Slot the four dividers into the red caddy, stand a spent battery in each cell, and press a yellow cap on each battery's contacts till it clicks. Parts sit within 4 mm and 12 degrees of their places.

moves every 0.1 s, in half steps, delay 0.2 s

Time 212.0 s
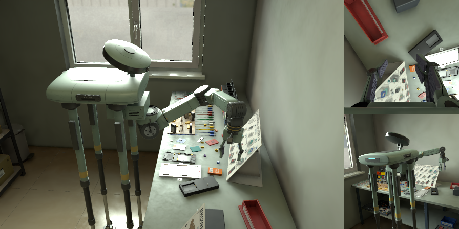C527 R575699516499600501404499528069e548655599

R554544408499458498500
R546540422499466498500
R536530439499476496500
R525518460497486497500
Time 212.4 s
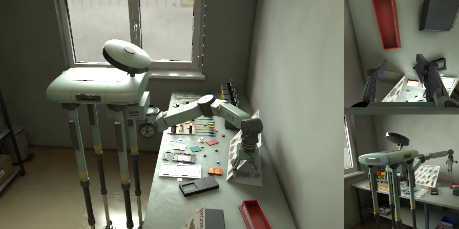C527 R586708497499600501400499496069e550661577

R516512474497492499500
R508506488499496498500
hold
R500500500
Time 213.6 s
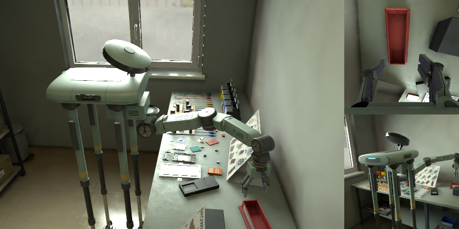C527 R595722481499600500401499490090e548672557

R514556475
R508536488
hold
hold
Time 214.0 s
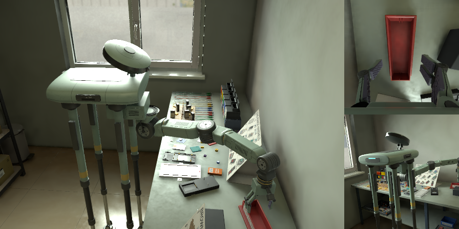C527 R599735475500600501401500490091e546680548

R500500500
hold
hold
hold
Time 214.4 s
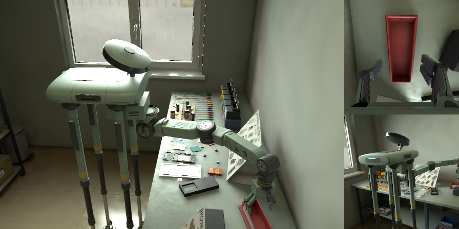C527 R599735475500600500401500490091e546680548

R502516499500502500500
R501532497
R499544498
R500548500
R501548502
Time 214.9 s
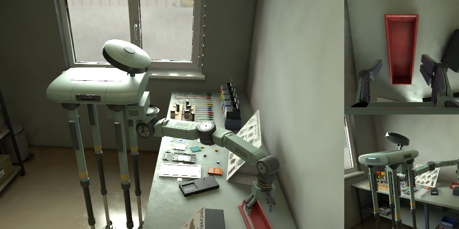C527 R599740475500600500400500491091e547683549

R501546502
R500536500
R500524500
R500510500
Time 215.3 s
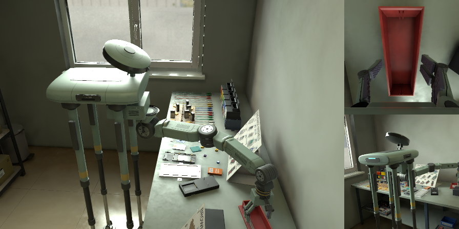C527 R599749475500600500400500491092e548687550

hold
R500500500498500501475
hold
R500500500500500500500
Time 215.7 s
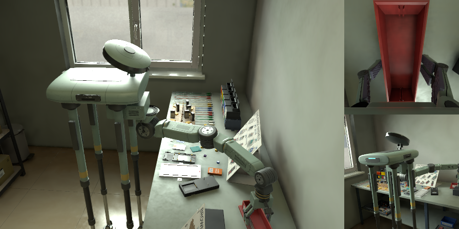C527 R599752475500600500400500491091e548688550

hold
hold
hold
hold
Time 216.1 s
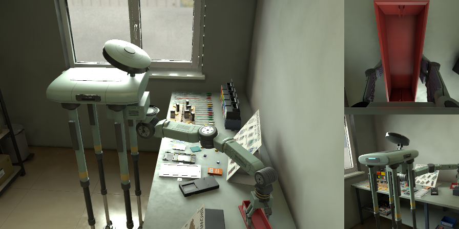C527 R599752475500600500400500491073e548688550

hold
R499500498500500500490
hold
hold
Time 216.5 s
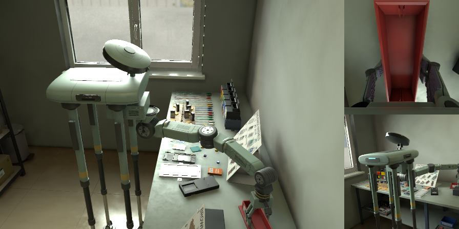C527 R599752475500600500400500491073e548688550

hold
hold
R500484500
R498464501
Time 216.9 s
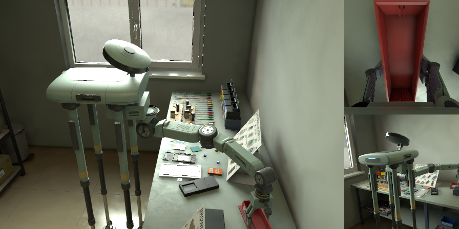C527 R599752475500600500400500490073e548688550

R494432502
R488396503
R484358504
R478360509
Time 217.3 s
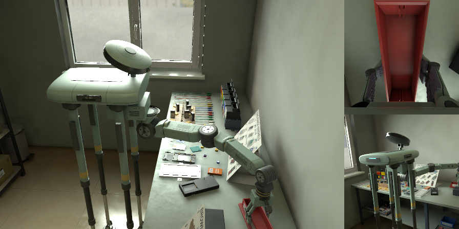C527 R598744475499600501400499491073e548684551

R452394521497502499500
R423428535500504500500
R405456544500506500500
R397472545500506500500
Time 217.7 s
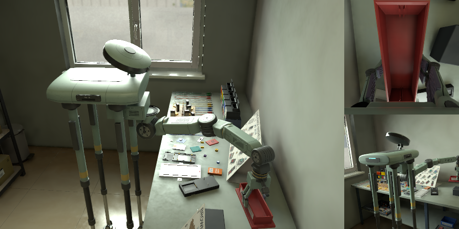C527 R588724479500600500400500492073e550671561

R395484546501506502500
R394486546501506502500e507488568
R397486543501506502500e509504557
R397486543499508503500e505498550
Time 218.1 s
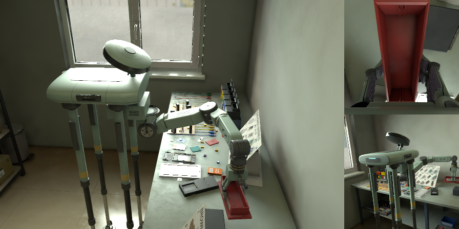C527 R566724489501600500400501496073e552666579

R393486544499508503500e499486546
R397486543501506502500e501498534
R394486542501506502500e506514526
R397488543500508500500e504510522
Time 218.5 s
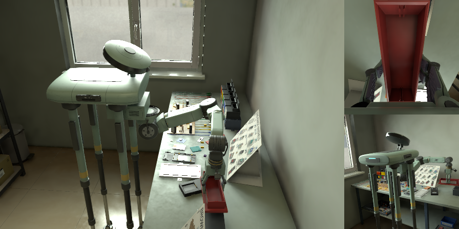C527 R544724499500600500400500500073e553666589

R398486542500508500500e498494518
R395488544501506502500e495486509
R394488542499506503500e493482505
R396488541e495486498
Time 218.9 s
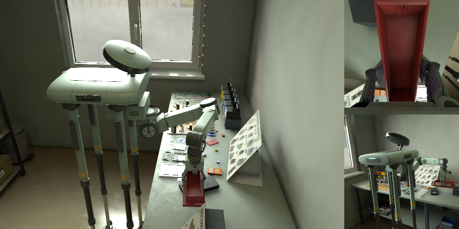C527 R522726508501600500400501505073e553667592

R397490543501504502500e503512481
R400498540501504502500e506518472
R424528530e506518472
R451556517e505520474
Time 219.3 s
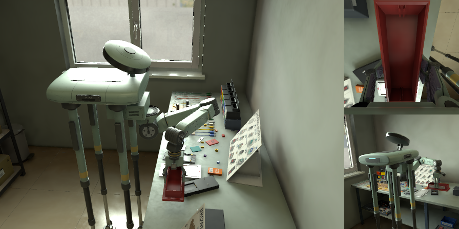C527 R500727517500600500400500507073e554668590

R478566509e505524481
R492558501e507528486
R499538498e505522491
R499524498e502512493
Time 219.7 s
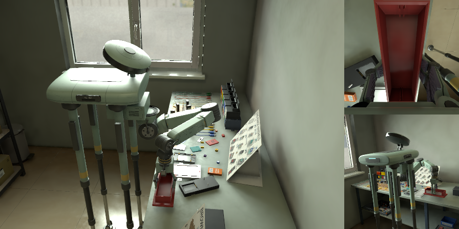C527 R493743520500600500400500508073e555673585

R499514498e500506494
R498508501e498504494
R498502501e499504498
R500498500e500504500
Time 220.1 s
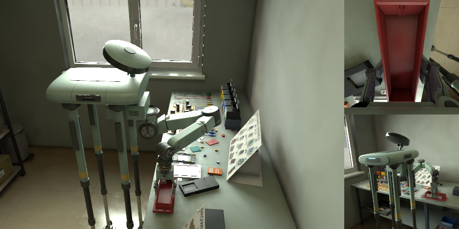C527 R493751520500600500400500508073e556677583

R500492500e497498499
Re499496503
hold
hold
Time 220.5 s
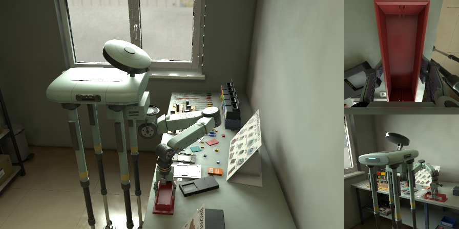C527 R493752520500600500400500508073e556677583

hold
R500494500
R500496500
hold
hold
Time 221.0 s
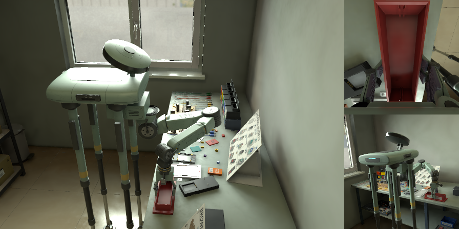C527 R493752520500600500400500508073e556677583

hold
R500498500
hold
hold
R500500500
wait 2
R500484500
hold
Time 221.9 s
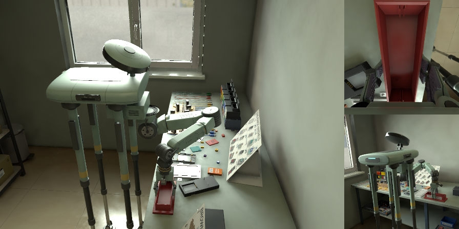C527 R493752519500600500400500508073e556677583

hold
hold
R498500501500500500518
hold
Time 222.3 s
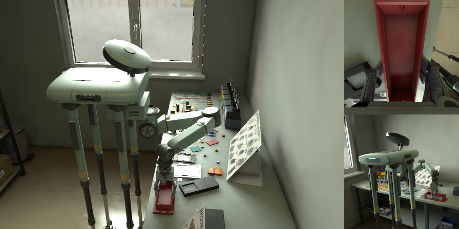C527 R493752519500600500400500508073e556677583

hold
hold
hold
hold
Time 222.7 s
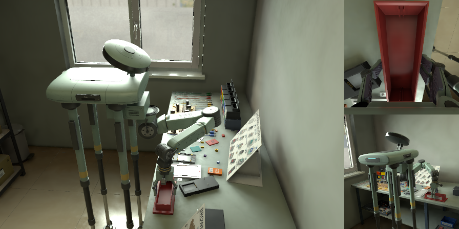C527 R493752519500600500400500508092e556677583

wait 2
R500488500
R501468502
R507432506
R515408516
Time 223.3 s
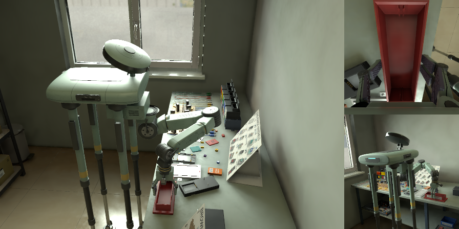C527 R493750520500600500400500508091e556675584

R542416546
R571446577500500500479e491510637
R589466596e481530664
R593478601e466542666
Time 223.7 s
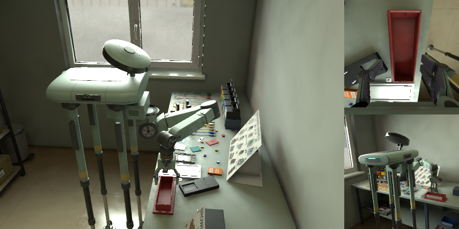C527 R499734526500600499400500508091e554672603

R591482600e452546652
R590484602e436538643
R586484608e413508640
R577482614e393484628
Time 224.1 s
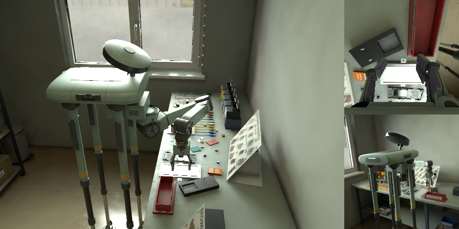C527 R519728547499600499400500508070e544681637

R566482618e385488616
R557482624e374484601
R551482630e365482590
R545482631e364474571
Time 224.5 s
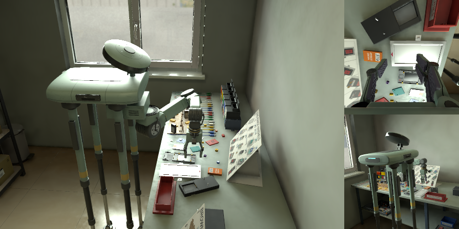C527 R534725572499600499400500508070e520679663

R539482633e364468554
R534482635e378482539
R529482635e390484526
R529482633e405484516
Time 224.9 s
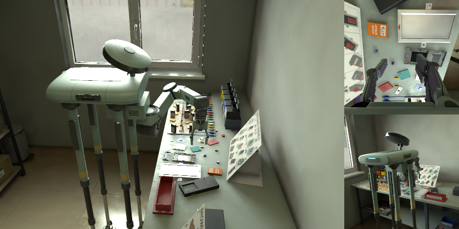C527 R543720600500600499400500508070e492675676

R527482633504500499500e412472507
R521484625e434484502
R519486609e456498502
R517490588
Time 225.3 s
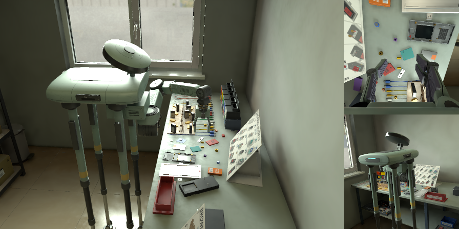C527 R549716628500600499400500508070e474672678

R513494559
R508496536
R502498516
hold
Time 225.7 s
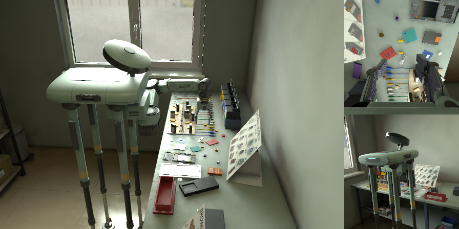C527 R552714644500600499400500508070e470673678

hold
hold
B499501500
B496506500
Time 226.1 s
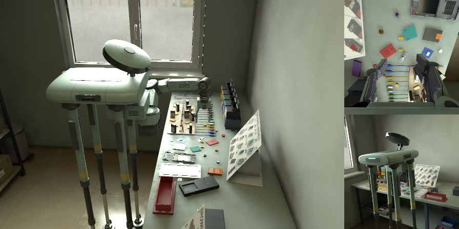C527 R552714645500600500400500508070e470673678

B491512500
B485518500
B480524500
B477529500
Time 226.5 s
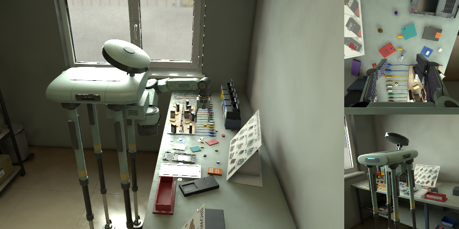C527 R550714649500600500400500508070e467673683

B474533500
B470537501
B469539501
R500500500 B467541500
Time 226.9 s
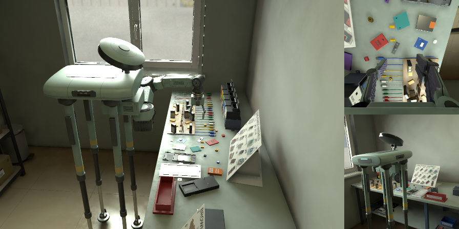C527 R540714662500600500400500508070e457673697

B467541500
B467541500
B468539501
B470538501
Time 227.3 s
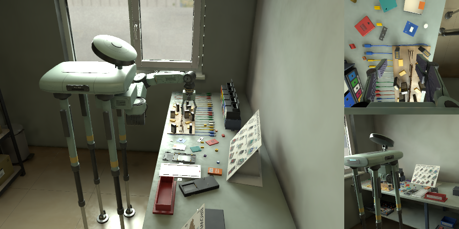C527 R527714681500600500400500508070e443673716

B472535500
B475532500
B478527500
B482522500
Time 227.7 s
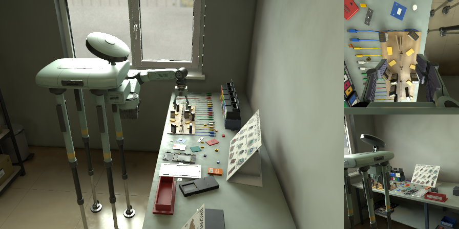C527 R515714698500600500400500508070e432673732

B487516500
B492510500
hold
hold
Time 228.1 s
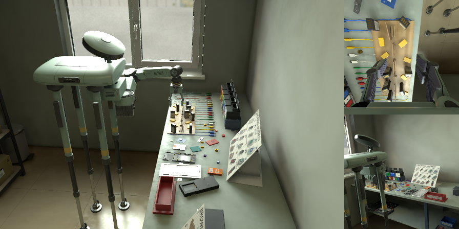C527 R508714708500600500400500508070e426673740

hold
hold
hold
R503506518500500500460e490488497
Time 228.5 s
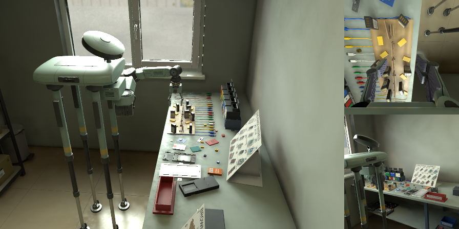C527 R508714708500600500400500508070e426673740

R508512542500500500460e484478493
R513520572500500500460e484492498
R518526596
R524532615
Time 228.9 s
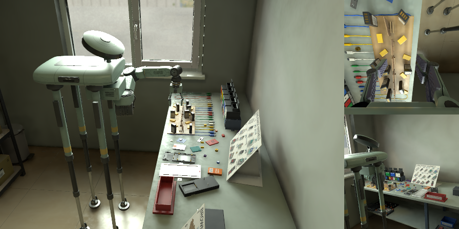C527 R509716714500600500400500508070e424671740

R526534621502500499460
R526536621502500499460
R523538613502500499460
R518542596502500499467
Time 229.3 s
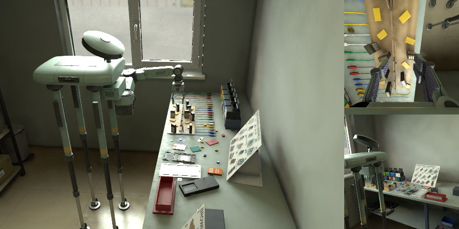C527 R514723738500600499400500508051e426677741

R514544570
R508538538
R503528514
R501514504
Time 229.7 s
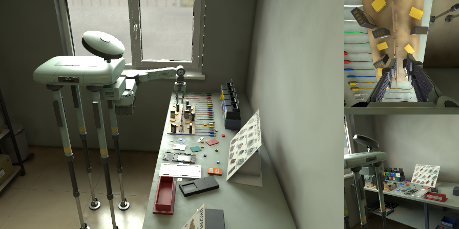C527 R518732756499600499400500508015e429682742

hold
R502500499
hold
hold
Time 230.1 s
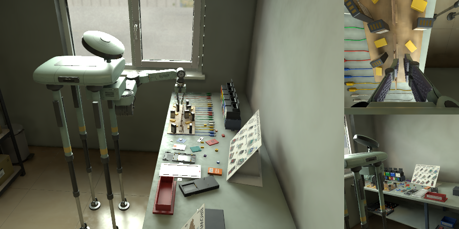C527 R518734757500600500400500508014e429683742

hold
R511504500
R523510499
R525524499
R521536498
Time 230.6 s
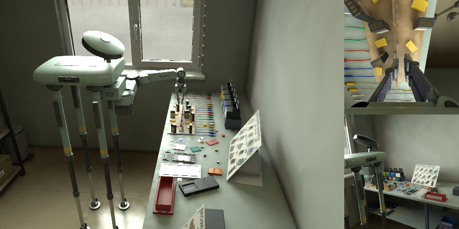C527 R520735757500600500400500508014e432683742

R513538499
R504538500
R500528500
R500516500
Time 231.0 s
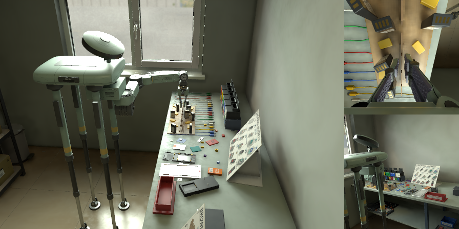C527 R523742757500600500400500508014e434687742

R500508500499500498500
hold
hold
hold
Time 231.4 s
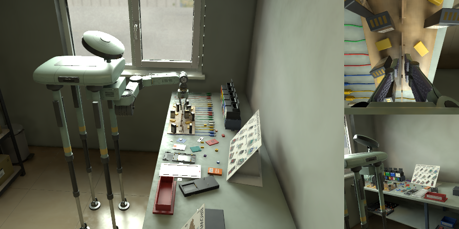C527 R523746757500600500400500508014e434689743

R500498500500500500486
hold
hold
hold
hold
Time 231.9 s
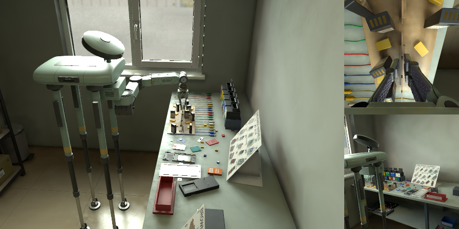C527 R523745757500600500400501508003e434688743

hold
hold
hold
hold
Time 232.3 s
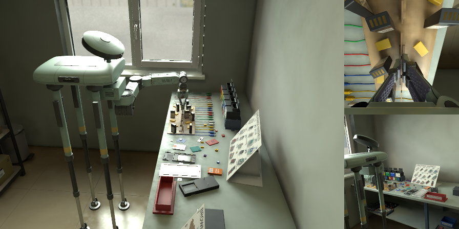C527 R523745757500600500400500508002e434688743

hold
R500482500
R500458500
R500426500
R499406492
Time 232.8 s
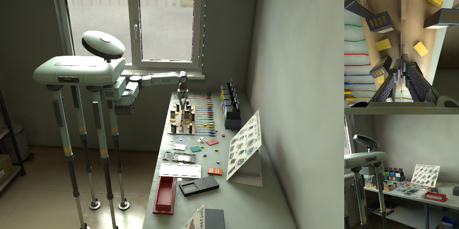C527 R523743757500600500400500508002e434686742

R494414453
R488440410
R484468382
R484492373
